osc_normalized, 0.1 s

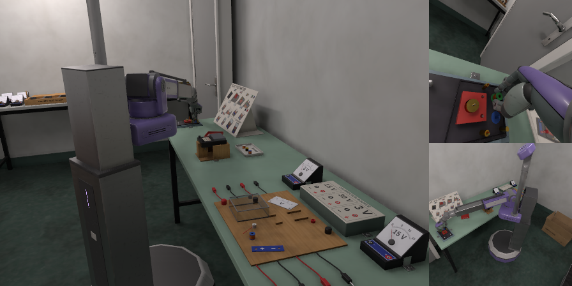R 764 495 37, 0 0 -100, 85 53 0, 11, tips 15 34 122, 23 61 122, 6 60 122, -8 29 64, -17 31 57. Base. Camera -777 -1274 606, 67 68 -31, 71 -71 -4

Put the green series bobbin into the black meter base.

[0.000, 0.000, 0.000, 0.000, 0.000, 0.000, 0.73, 0.000, 0.000, 0.000, 0.000, 0.000, 0.000, 0.000, 0.000, 0.000, 0.000, 0.000, -0.013, 0.000, 0.000, 0.000, 0.000, 0.000, 0.000]
